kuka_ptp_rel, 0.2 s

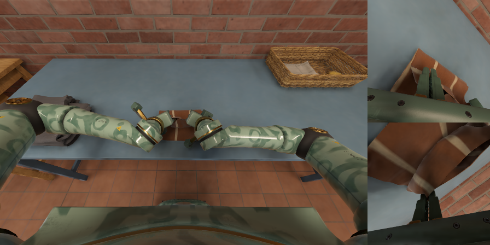R joints 61 28 -83 125 40 -113 -31, 485 -60 70, 78 7 -62, 23 89 40, 4. L joints 80 33 -104 128 44 -107 -17, 482 90 71, 78 -7 -63, 23 -89 39, 3. Torso joints 277. Base. Head 0 56. Camera 162 0 500, 56 0 -83, 0 -100 0

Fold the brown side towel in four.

R: PTP_REL {A1 -1.77, A2 -0.21, A3 -4.21, A4 0.42, A5 -8.51, A6 -1.14, A7 1.20}
R: GRIP(6.5)
L: PTP_REL {A1 -3.15, A2 -0.71, A3 -2.96, A4 0.78, A5 -7.47, A6 -4.97, A7 2.82}
L: GRIP(1.0)
